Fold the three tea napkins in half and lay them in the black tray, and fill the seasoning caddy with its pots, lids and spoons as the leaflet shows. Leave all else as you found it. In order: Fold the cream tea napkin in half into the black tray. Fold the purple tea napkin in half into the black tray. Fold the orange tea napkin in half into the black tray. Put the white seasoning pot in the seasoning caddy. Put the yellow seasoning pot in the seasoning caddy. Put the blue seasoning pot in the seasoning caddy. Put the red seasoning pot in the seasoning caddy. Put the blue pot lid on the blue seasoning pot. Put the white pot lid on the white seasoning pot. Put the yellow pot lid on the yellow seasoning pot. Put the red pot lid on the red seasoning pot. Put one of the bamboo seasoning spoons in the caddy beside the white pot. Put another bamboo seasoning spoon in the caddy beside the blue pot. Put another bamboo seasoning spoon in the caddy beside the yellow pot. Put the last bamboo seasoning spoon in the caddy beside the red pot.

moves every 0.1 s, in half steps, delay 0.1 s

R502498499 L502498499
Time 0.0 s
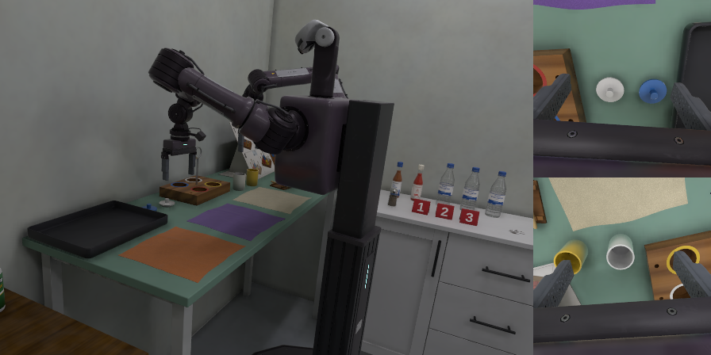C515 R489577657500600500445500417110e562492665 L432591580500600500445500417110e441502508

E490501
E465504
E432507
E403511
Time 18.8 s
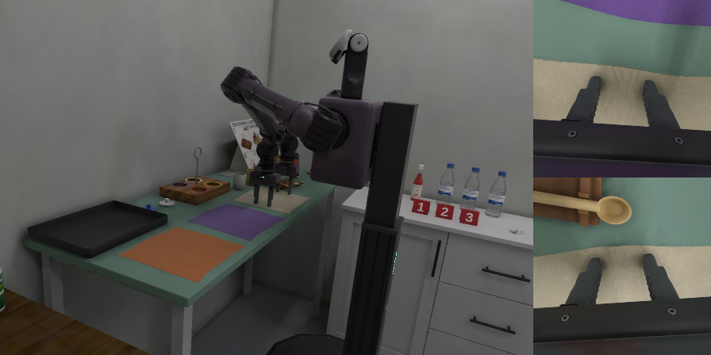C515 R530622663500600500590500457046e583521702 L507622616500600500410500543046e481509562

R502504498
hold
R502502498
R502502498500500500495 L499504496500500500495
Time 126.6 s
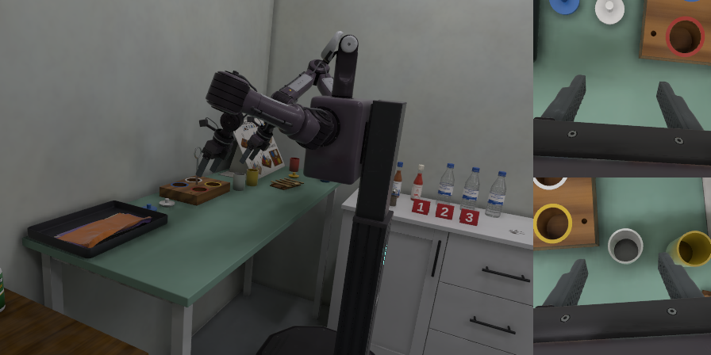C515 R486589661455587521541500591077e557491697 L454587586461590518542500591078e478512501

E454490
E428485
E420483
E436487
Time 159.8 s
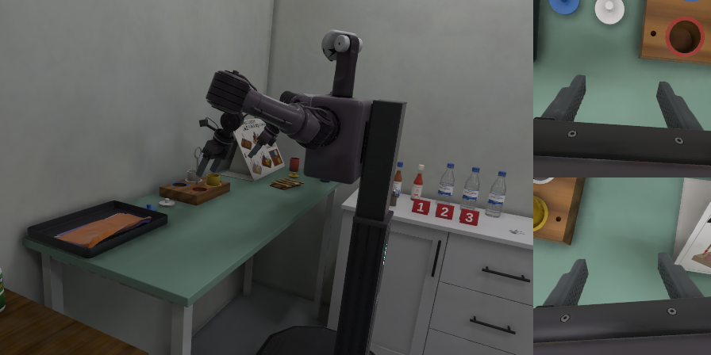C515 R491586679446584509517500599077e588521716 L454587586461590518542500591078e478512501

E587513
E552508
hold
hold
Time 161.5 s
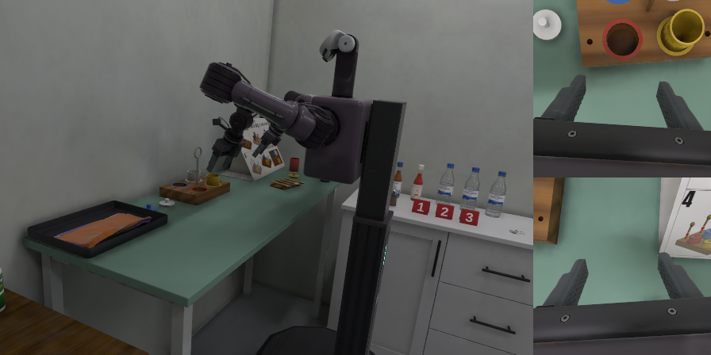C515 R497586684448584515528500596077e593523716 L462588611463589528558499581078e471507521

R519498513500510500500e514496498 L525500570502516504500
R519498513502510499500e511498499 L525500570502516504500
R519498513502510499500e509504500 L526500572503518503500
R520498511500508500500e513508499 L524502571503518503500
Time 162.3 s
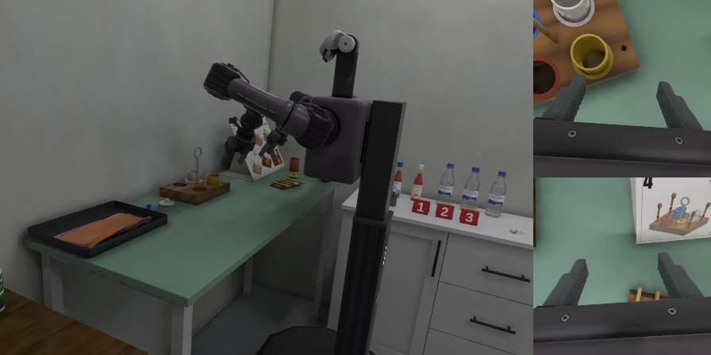C515 R505586691450584522540500591077e600525716 L472589641467586539576500565078e469507548

R518498511500510500500 L525502568503516503500e510502555
R518498511502508499500 L521500561503516503500e508506547
R515498509502506499500 L520500553503514503500e509506540
R511498504500506500500 L516500539503510501500
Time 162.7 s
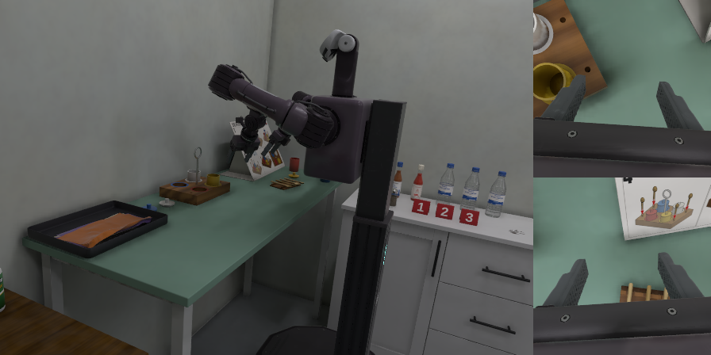C515 R509586694452584526547500588077e603527715 L477590656471585544583500555078e471507560

R508498503 L512500525503506501500
R504498500500502500500 L505498511
hold
L501498497
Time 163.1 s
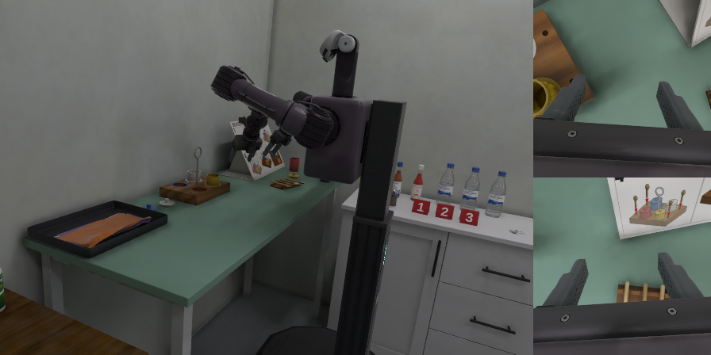C515 R510586695453584527550500587077e605528715 L479590663472584547586500551078e472508565

hold
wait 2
L500498496
hold
L500498496
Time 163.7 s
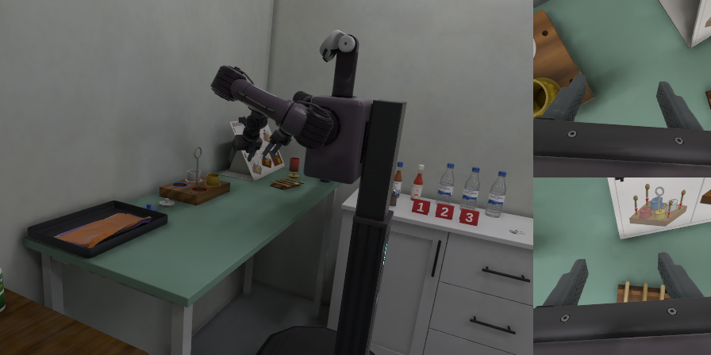C515 R510586695453584527550500587077e605528715 L479590663472584547586500551078e472508565

hold
hold
hold
B500499495
B501498485
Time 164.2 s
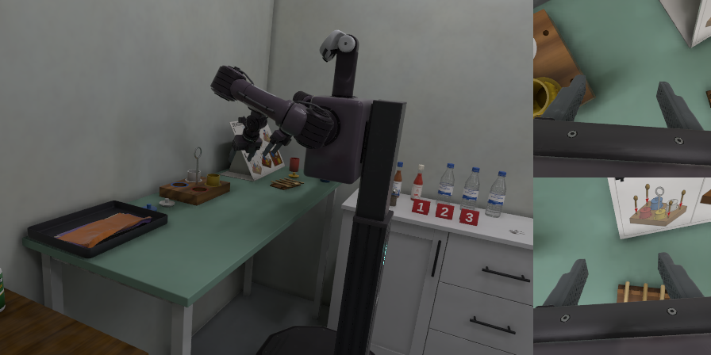C515 R510586695453584527550500587077e605528715 L479590663472584547586500551078e472508564

B501497474
B502496465
B502495456
B503494448
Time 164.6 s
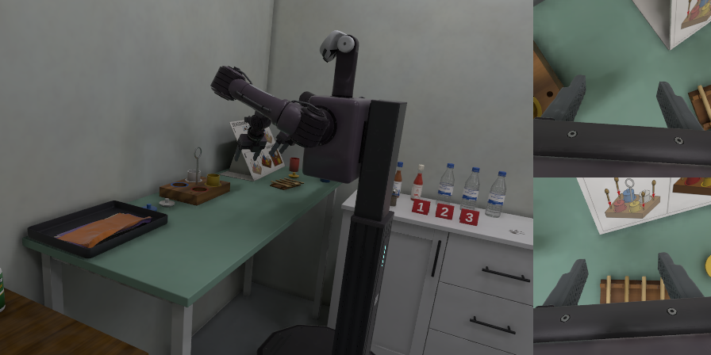C515 R520586702456584531557500582077e614528714 L487590673476584549590500543078e471508573

B503493440
B503492434
B503491428
B503490425
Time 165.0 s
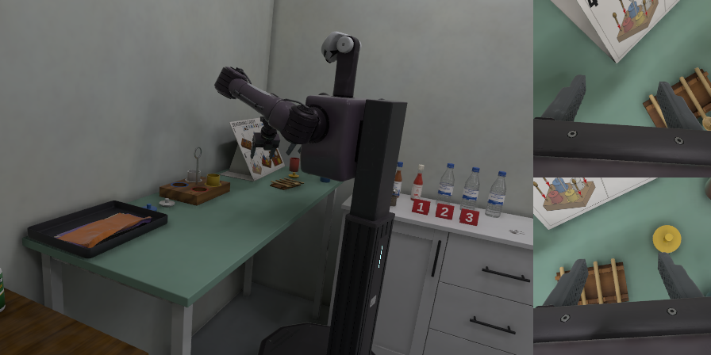C515 R544586715462584539571500570077e637528709 L505590692486584553597500525078e471508596

L502498496500502500500 B503490423
B504490421
L498498496500500500500 B504491421
B503491424
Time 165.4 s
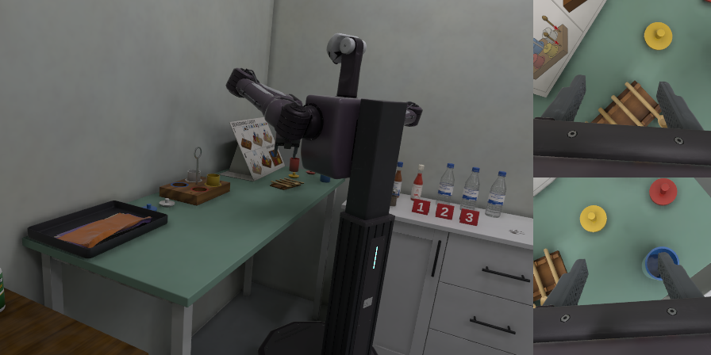C515 R577586723472584547586500551077e665528696 L534590711500584554600500501078e478508625

B503491428
B503491431
B503492437
B503493444
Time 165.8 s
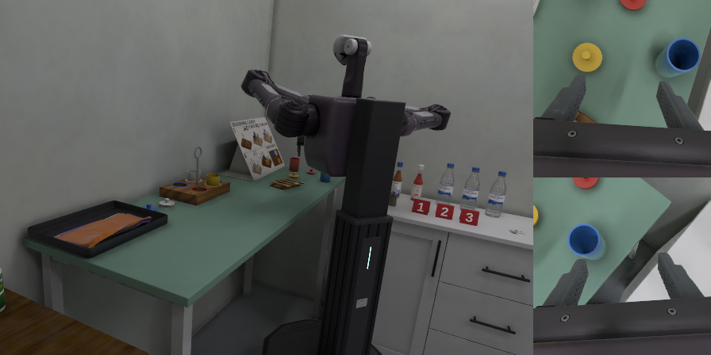C515 R608586724483584551595500531077e688528678 L563590721511584553598500479078e490508650

B502495452
B502496460
B501496470
B501497481
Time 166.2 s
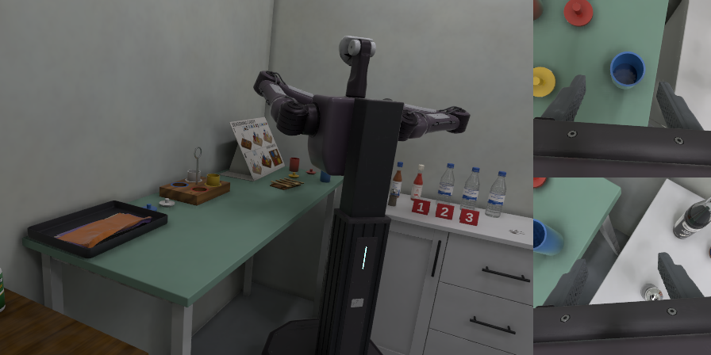C515 R627586721491584553598500517077e701528663 L582590724519584551594500466078e501508666

B500499491
hold
hold
hold
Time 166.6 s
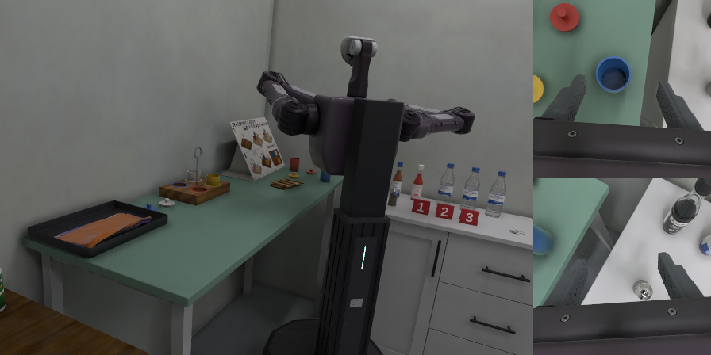C515 R631586720492584554599500515077e705528659 L586590725520584551593500463078e504508669

hold
hold
L499506504
L496516509
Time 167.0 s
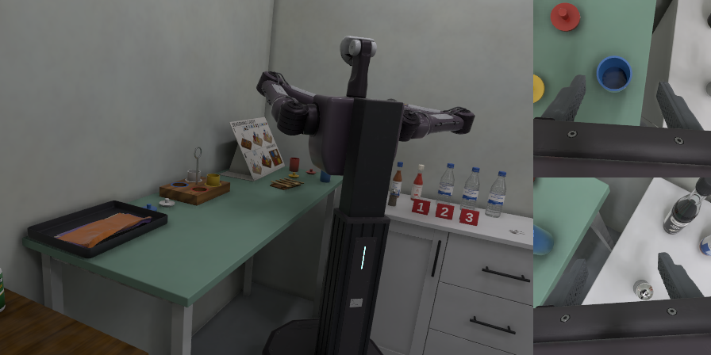C515 R631586720492584554599500515077e704528658 L586590725520584551593500463078e504508669

L494528515
L493534519500498500500
L498538518
L501540515
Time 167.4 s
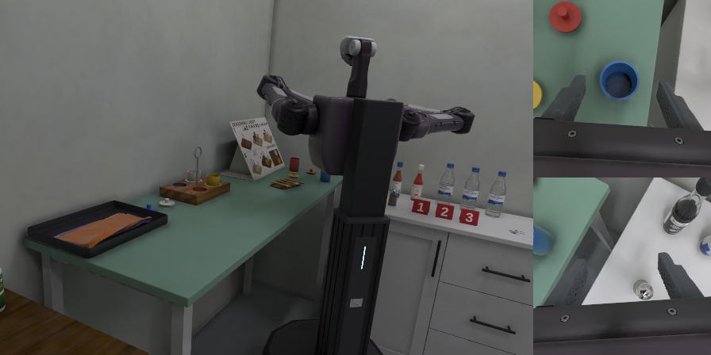C515 R631586720492584554599500515077e704528659 L585597729519584551593500464078e505512671

L501540513
L501538513
L502538509
L502532507
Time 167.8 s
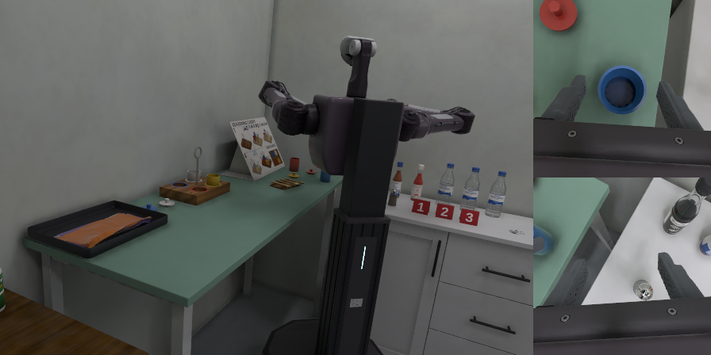C515 R631586720492584554599500515077e704528658 L586606732519584551593500464078e507517673

L501522504
L500516500
hold
L499500498
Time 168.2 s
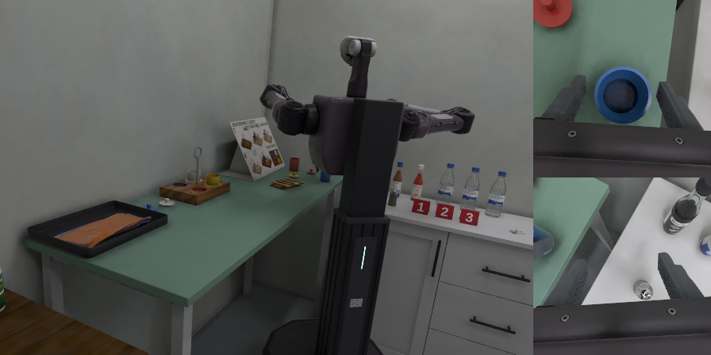C515 R631586720492584554599500515077e704528659 L586611734519584551593500464078e509521674

L499498498
hold
L499498498500498500497
hold
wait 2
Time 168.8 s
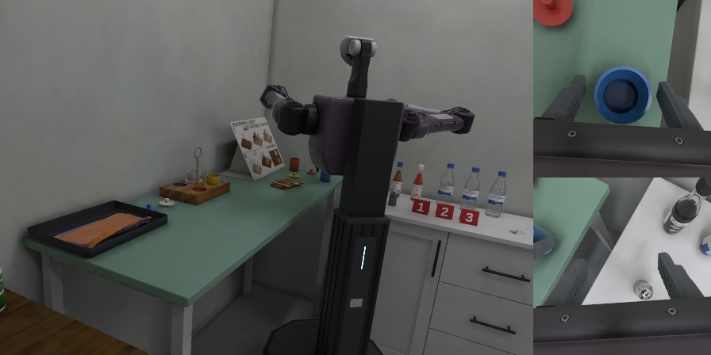C515 R631586720492584554599500515077e704528659 L586611734519584551594500465078e509521674

L499498498502500500497
hold
L499498498500500500497
hold
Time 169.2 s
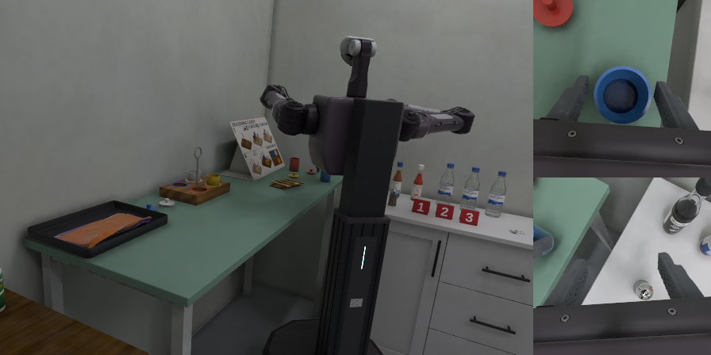C515 R631586720492584554599500515077e704528659 L586611734519584551594500465072e509521674

L499498498500500500497
hold
L499498498500500500497
hold
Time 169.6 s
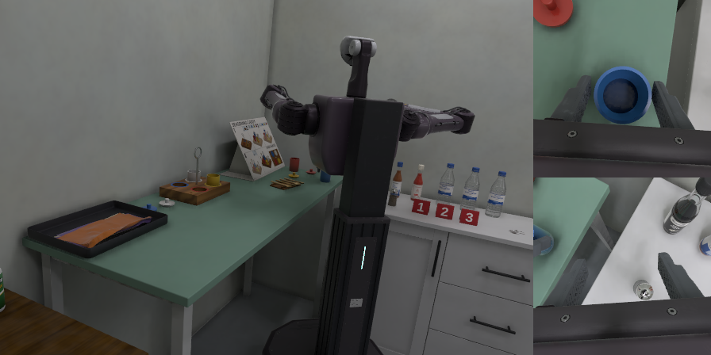C515 R631586720492584554599500515077e704528659 L586611734519584551594500465066e509521674

L499498498500500500497
hold
L499498498500500498497
hold
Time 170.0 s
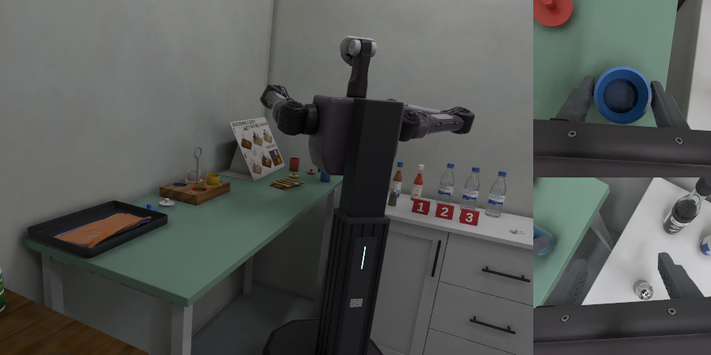C515 R631586720492584554599500515077e704528659 L586611734519584551594500465060e509521674

L499500498500500500497
hold
L499500498500500500497
hold
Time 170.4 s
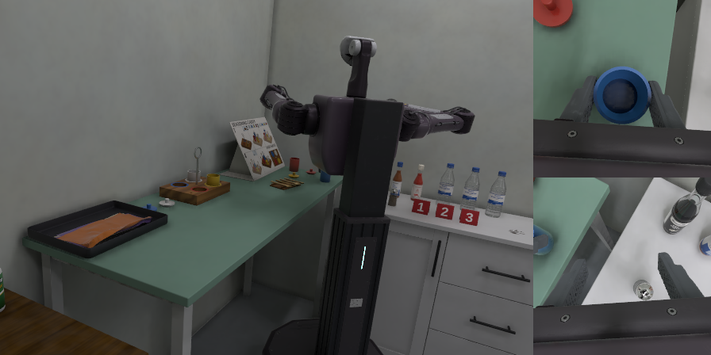C515 R631586720492584554599500515077e704528659 L586611734519584551594500465054e509521674

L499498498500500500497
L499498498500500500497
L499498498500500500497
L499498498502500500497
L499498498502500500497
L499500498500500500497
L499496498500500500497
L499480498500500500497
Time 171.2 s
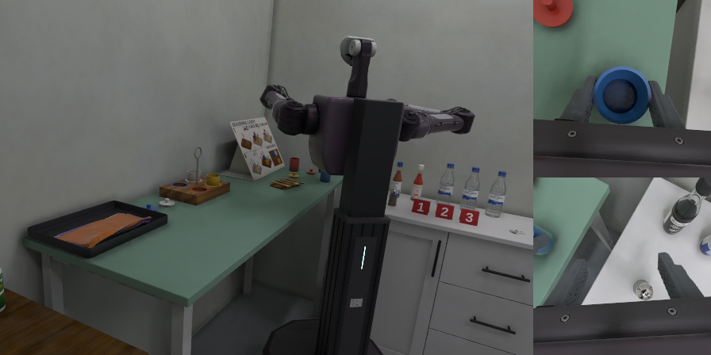C515 R631586720492584554599500515077e704528659 L586611734519584551594500465054e509521674

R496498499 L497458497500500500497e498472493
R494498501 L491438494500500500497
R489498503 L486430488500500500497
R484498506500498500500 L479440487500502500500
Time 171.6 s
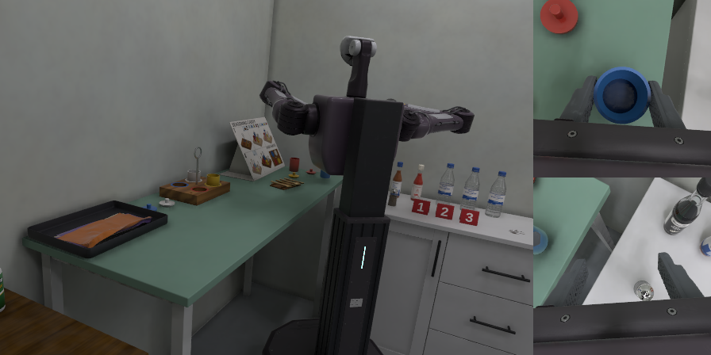C515 R630586721492584554599500515077e704527659 L586603733519584551594500465054e508516673

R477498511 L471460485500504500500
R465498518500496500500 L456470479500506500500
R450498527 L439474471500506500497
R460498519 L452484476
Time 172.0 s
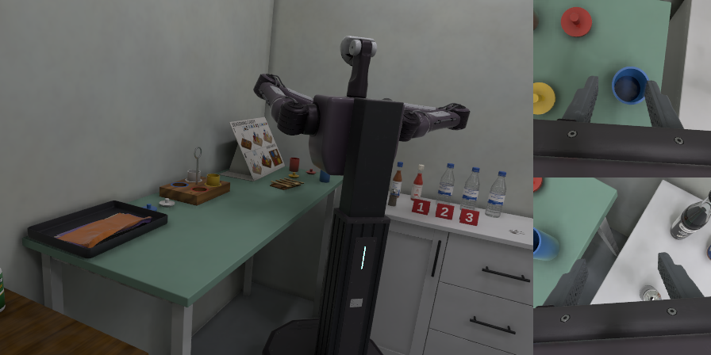C515 R625586724491584553599500517077e701524665 L579593730520584551593500462051e500510668

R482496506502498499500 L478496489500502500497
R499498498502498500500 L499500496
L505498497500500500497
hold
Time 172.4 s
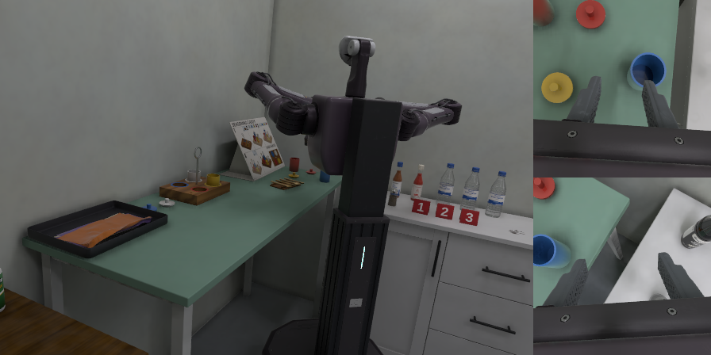C515 R620586727491584554598500518077e697521670 L573592727521584550592500461045e493509665

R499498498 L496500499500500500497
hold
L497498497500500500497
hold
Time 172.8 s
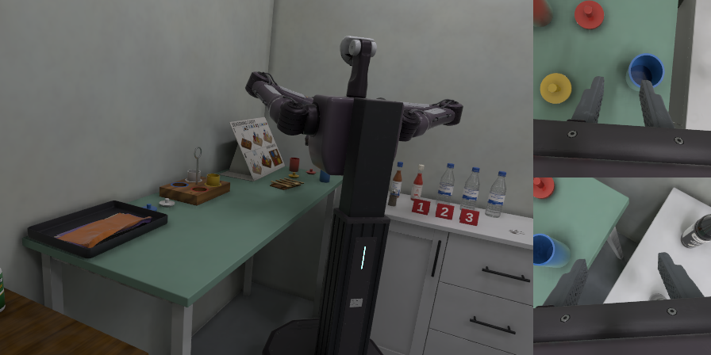C515 R620586727490584554598500518077e697521670 L573592727521584550592500461039e493510665

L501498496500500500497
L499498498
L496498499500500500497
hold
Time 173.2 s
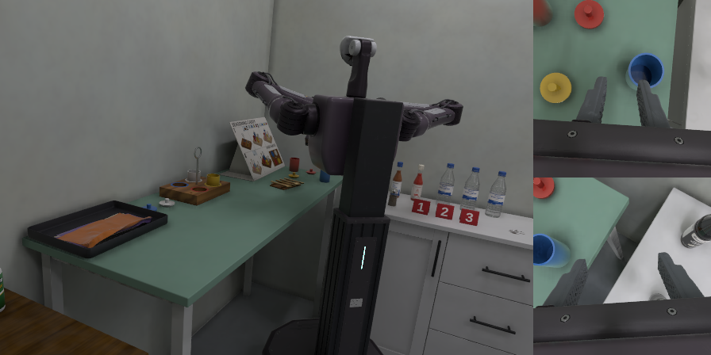C515 R621586727490584554598500518077e697521670 L573591727521584550592500461033e493509665

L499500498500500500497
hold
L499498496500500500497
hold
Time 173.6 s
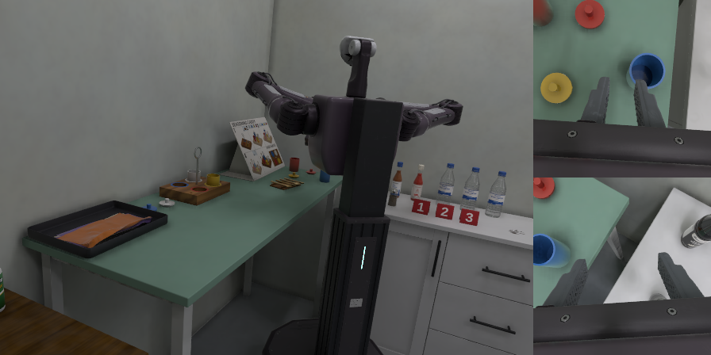C515 R620586727490584554598500518077e697521670 L573592727521584550592500461027e493509665

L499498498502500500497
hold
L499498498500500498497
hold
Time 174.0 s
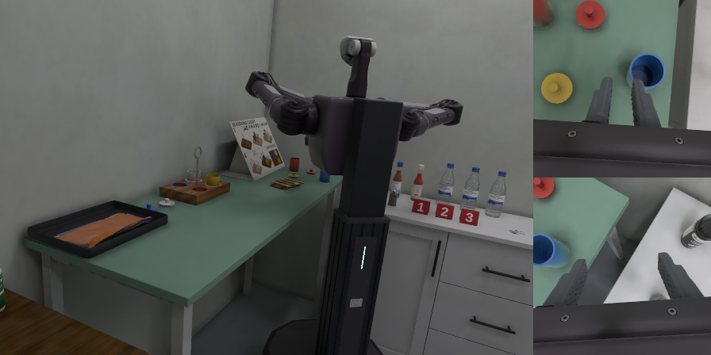C515 R620586727490584554598500518077e697521670 L573591727521584550592501461021e493509665

L503500497500500500525
L513500497
L523502499500498500538
L531506499500496500500
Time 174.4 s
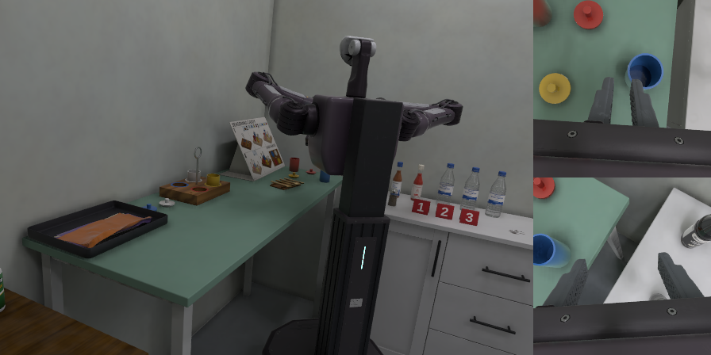C515 R620586727490584554598500518077e697521670 L574592727521584550592500461018e494510666

L533508500500496500540
L531510501500496500529
L524514502500498498524
L517516504500498498500
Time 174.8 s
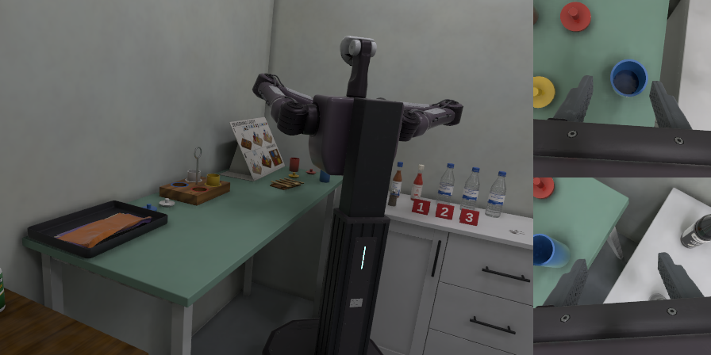C515 R621586727490584554598500518077e697521670 L581594728520584550593500463069e501511669

L509520506
L505526505
L502530507
L502530507
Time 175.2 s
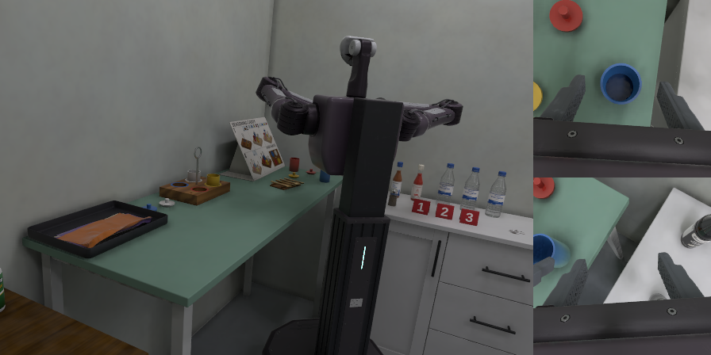C515 R620586727490584554598500518077e697521670 L584599730520584551593500464079e505514671

L501532504
L501532504
L501530504
L501526504
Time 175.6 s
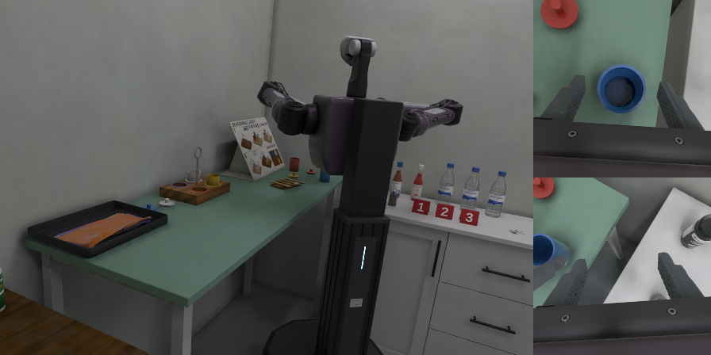C515 R620586727490584554598500518077e697521670 L585606731520584551593500464079e506518673

L501522502
L500516502
L500508502e510500502
Le508498502
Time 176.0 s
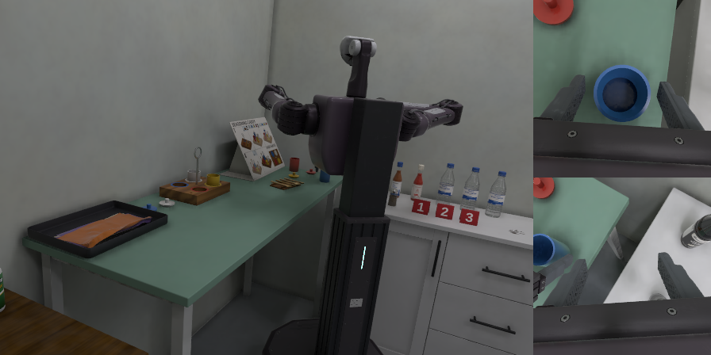C515 R620586727490584554598500518077e697521670 L586611733520584551593500464079e508522674

L499498498
hold
hold
L499498498500498500493
hold
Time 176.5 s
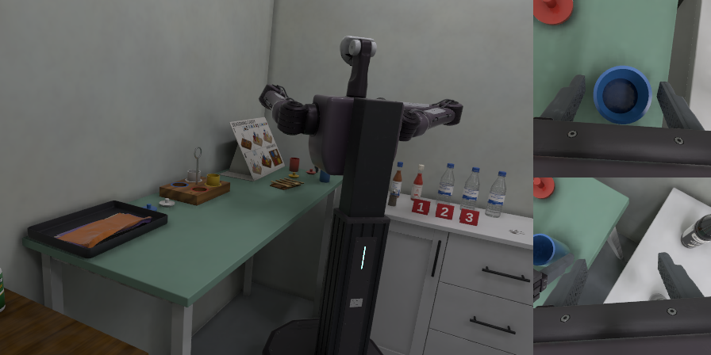C515 R620586727490584554598500518077e697521670 L586612733520584551593500464079e508521674

hold
L499498498502500500493
hold
L499498498500502500493
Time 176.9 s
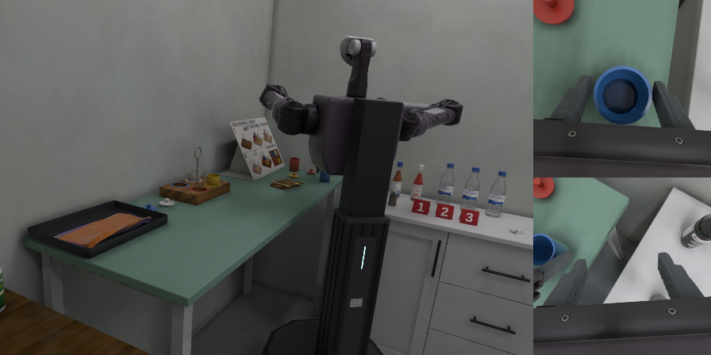C515 R620586727490584554598500518077e697521670 L586612733519584551594500465066e508521674

hold
L499498498500500500493
hold
L499498498500500500493
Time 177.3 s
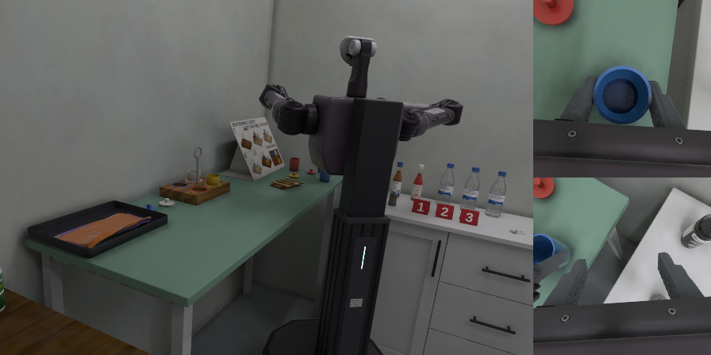C515 R620586727490584554598500518077e697521670 L586612733519584551593500464054e508521674

hold
hold
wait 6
L499492498
L497486497
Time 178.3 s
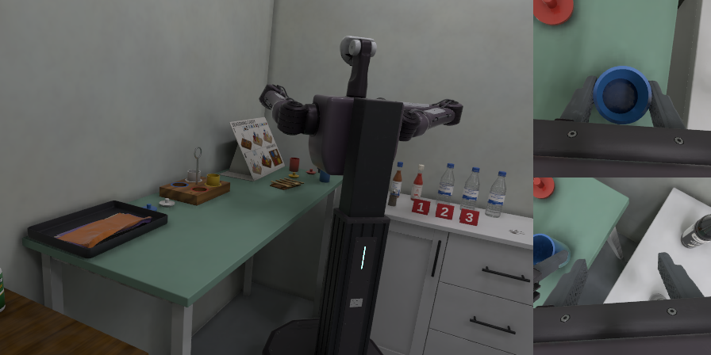C515 R620586727490584554598500518077e697521670 L586612733519584551593500464053e508521674

L497482495
L497482495
L497484497
L497484497
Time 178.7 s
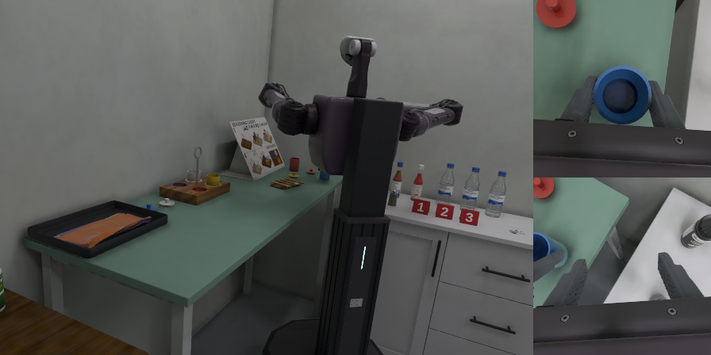C515 R620586727490584554598500518077e697521670 L585608733519584551593500464053e508519674

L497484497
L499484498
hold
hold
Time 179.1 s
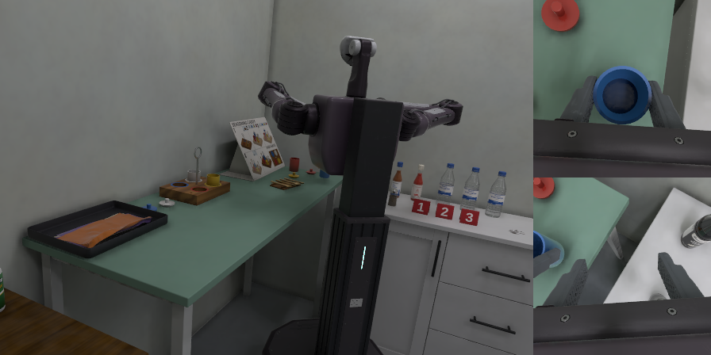C515 R620586727490584554598500518077e697521670 L585606733519584551593500464053e507518673

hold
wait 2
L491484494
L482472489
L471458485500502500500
